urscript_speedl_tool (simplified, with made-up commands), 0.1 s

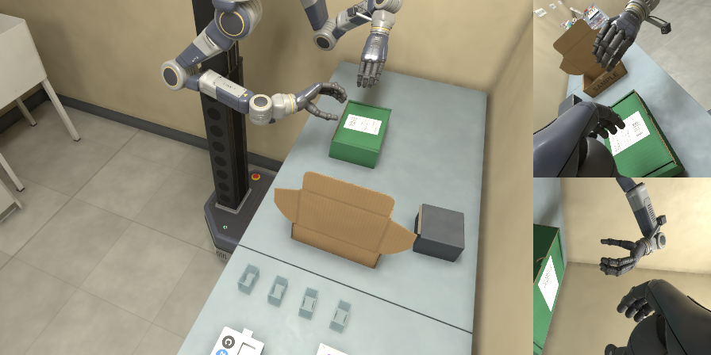R 212 696 904, 91 32 -26, 39 -44 81, 46, tips 15 17 124, 21 77 125, 4 78 125, -12 78 121, -28 80 109. L 326 706 1088, 0 100 0, 34 0 94, 70, tips 15 -4 124, 21 -89 125, 4 -89 125, -13 -89 121, -28 -92 108. Base. Camera 1783, 0 74 67, 100 0 0

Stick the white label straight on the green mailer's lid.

halt
